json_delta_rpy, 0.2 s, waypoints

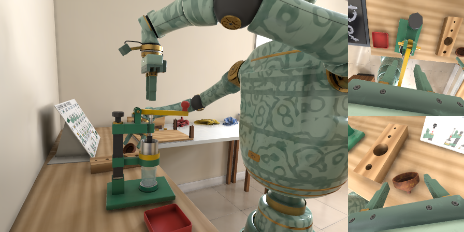R 540 -467 834, 50 51 -70, 72 -70 1, 84. L 490 -78 1109, 0 1 -100, 7 -100 -1, 40. Base. Camera 561 528 1141, -23 -96 -15, -97 23 3

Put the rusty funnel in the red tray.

{"right": {"position": {"x": 10.6, "y": 10.9, "z": -15.6}, "rotation": {"roll": -0.1, "pitch": 0.0, "yaw": -0.2}}, "left": {"position": {"x": -0.4, "y": -0.5, "z": 16.5}, "rotation": {"roll": 0.1, "pitch": 0.1, "yaw": 0.0}}}
